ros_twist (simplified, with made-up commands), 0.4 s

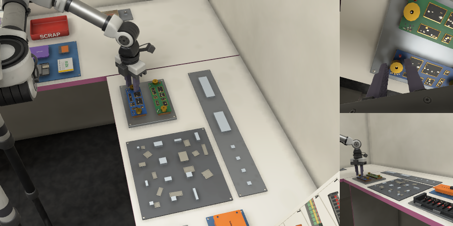R 592 196 36, 0 0 -100, 47 -88 0, 29. Base. Camera 389 -861 1018, 21 65 -73, 95 -31 0

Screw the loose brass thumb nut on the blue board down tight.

twist: {linear: {x: 0.000, y: 0.001, z: 0.000}, angular: {x: 0.00, y: 0.02, z: 2.09}}
gripper: {position: 0.029}
cmd_vel: {linear: {x: 0.000, y: 0.000}, angular: {z: 0.000}}
